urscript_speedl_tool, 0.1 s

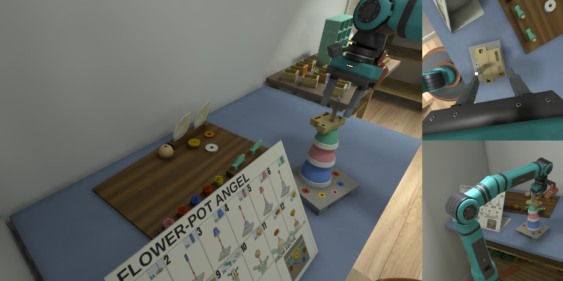R 327 336 623, -22 97 -13, -54 -1 84, 60. Base. Camera 586, 0 58 81, 100 -1 0

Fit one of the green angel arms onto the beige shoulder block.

speedl(in_tool([0.044, 0.001, -0.150, 0.00, 0.00, 0.00]), a=5)
rq_move(117)
set_base([0.000, 0.000, 0.00])
